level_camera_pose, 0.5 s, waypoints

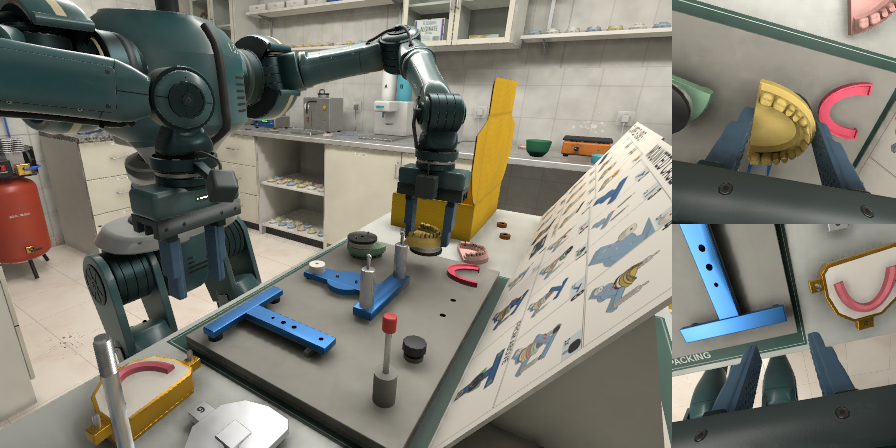R -165 219 410, 0 100 0, -55 0 -84, 45. L 167 238 622, -1 100 -1, 85 0 -53, 55. Base. Camera 317, 1 33 94, 100 -2 0
R459555352500600500445500416045 L542560406499600499585500447055 B500500500

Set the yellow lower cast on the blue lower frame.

L542559406500600500500500400045
